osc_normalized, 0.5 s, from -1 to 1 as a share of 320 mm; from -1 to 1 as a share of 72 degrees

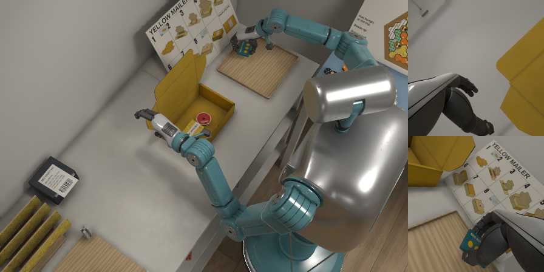R 571 -357 871, 0 0 -100, 96 29 0, 44, tips 15 16 125, 21 75 125, 4 76 125. L 596 202 1049, 71 0 -71, -71 0 -71, 73, tips 15 -3 124, 21 -91 126, 4 -91 125. Base. Camera 42 718 2365, 26 -39 -88, -82 -57 1

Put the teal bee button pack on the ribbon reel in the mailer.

[-0.038, 0.379, 0.129, -0.001, -0.002, -0.008, 0.41, -0.002, 0.008, 0.001, 0.000, -0.007, 0.002, 0.000, -0.006, 0.001, 0.000, 0.000, 0.000, 0.000, 0.000, 0.000, -0.52, 0.000, 0.000, 0.000, 0.000, 0.000, 0.000, 0.000, 0.000, 0.000, 0.000, 0.000, 0.000]
